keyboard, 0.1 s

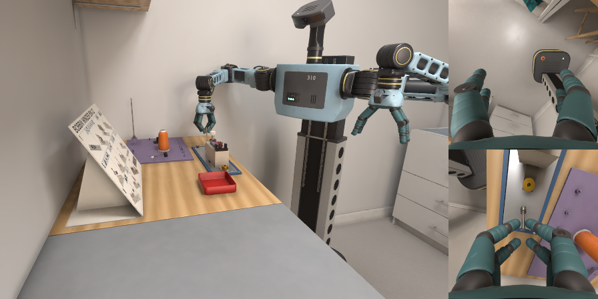R -89 299 1314, 0 100 0, -87 0 -50, 6, tips 18 -12 131, 19 11 131, -19 12 130, -19 -12 131. L 469 187 805, 0 100 0, -71 0 70, 112, tips 19 66 131, 19 -66 131, -19 -66 131, -19 66 131. Base. Camera 406, 1 29 96, 100 -2 0

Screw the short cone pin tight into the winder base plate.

R> d3 w2 e12 x6 thumb 0 1 0 index 0 -1 0 middle 0 -1 0 ring 0 1 0
